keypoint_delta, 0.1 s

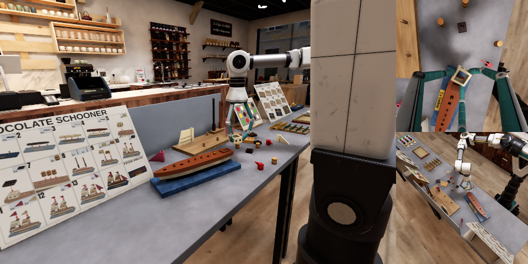R 146 269 771, 0 100 0, 37 0 -93, 41, tips 0 -26 198, 24 13 199, -24 14 199. Base. Camera 386, -1 30 95, 100 3 0

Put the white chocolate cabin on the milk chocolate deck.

R462482475502500484502500517t500506499i486493496m514494496 B500500500
